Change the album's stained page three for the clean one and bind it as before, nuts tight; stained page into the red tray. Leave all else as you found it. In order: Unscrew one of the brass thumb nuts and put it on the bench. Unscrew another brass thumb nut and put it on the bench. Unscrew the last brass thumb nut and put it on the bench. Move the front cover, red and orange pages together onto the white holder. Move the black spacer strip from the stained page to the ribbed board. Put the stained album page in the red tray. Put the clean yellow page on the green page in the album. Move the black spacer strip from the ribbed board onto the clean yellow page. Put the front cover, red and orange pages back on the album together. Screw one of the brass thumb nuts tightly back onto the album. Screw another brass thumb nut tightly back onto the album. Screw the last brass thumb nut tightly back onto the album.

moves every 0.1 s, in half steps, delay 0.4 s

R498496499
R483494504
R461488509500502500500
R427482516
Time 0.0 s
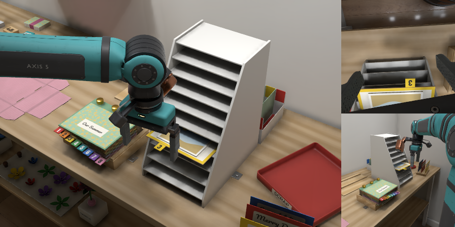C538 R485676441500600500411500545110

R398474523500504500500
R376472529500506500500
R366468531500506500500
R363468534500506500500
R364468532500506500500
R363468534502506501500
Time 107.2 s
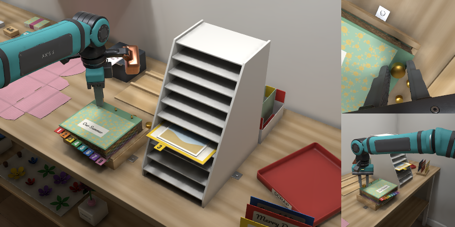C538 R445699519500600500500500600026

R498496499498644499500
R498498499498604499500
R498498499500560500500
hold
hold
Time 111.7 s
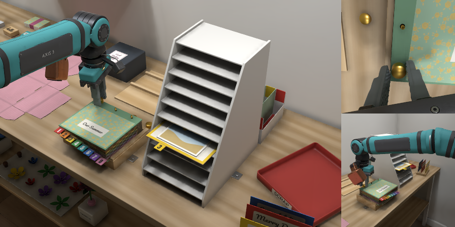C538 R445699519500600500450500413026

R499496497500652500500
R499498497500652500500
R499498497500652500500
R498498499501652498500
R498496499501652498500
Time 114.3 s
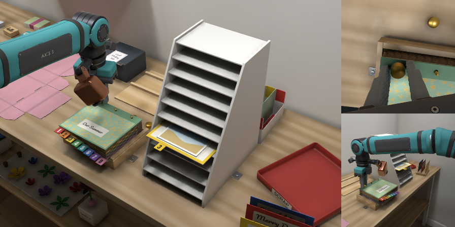C538 R445699519500600500597500475026

R499496497500350500500
R499496497500348500500
R501496498500348500500
R501496498500348500500
R501496498500348500500
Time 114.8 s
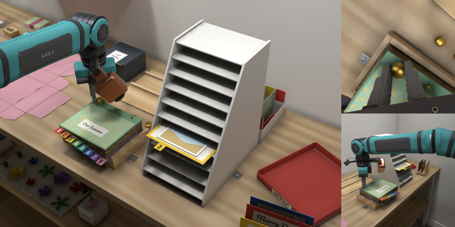C538 R445699519500600500595500532020

R498498499500348500500
R498498499500348500500
R498498499502348501500
R499496497502348501500
R499496497502348501500
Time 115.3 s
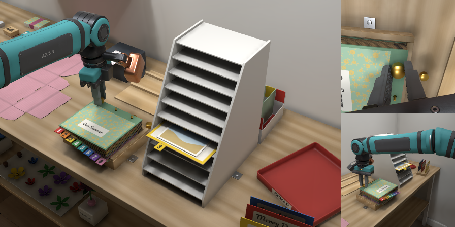C538 R445699519500600500520500598020

R499496497500348500500
R498498499500348500500
R500498500500348500500
R500496500500356500500
R498490499500394500500
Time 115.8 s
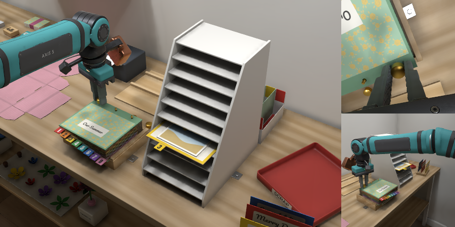C538 R445699519500600500425500566020

R498484499
hold
hold
hold
hold
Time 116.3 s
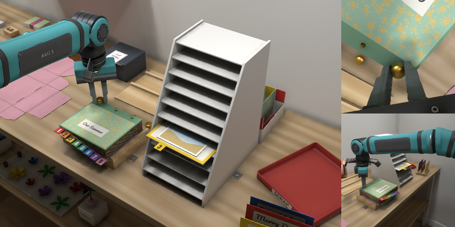C538 R445699519501600500404501473020

R506488507500508500500
R514482517500516500500
R525482533500528500500
R532490542500536500500
R536500548500542500500
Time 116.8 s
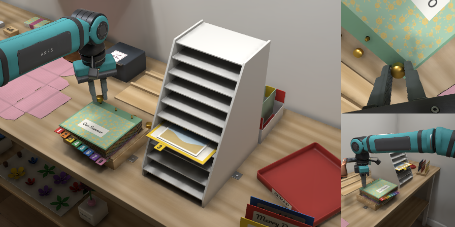C538 R445697519501600500407501464020

R536508548500546500500
R535524546502546501500
R530544541502546501500
R520572528500542500500
R512596518500538500500
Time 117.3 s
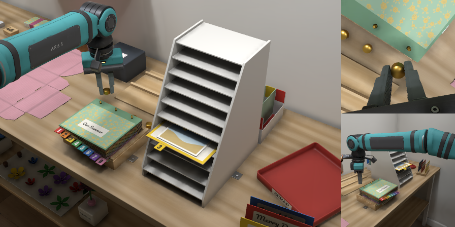C538 R450696526500600500401500485020

R506602507501532498500
R502594501501524498500
R501570498
R499548497500508500500
R498526499
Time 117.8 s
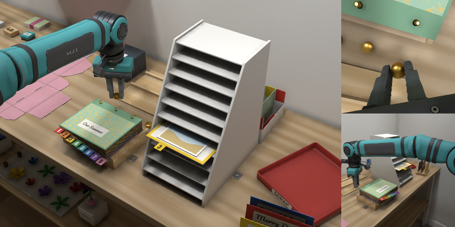C538 R455708533500600500401500514020

hold
hold
hold
hold
R499498497500500500511
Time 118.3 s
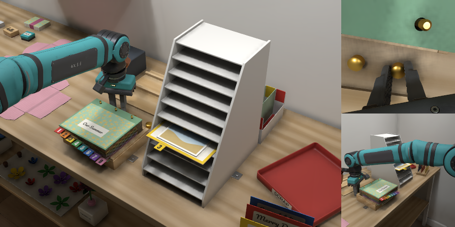C538 R456721533500600500403500523020

hold
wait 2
R498492499
R498470499
R498440499
R498400499
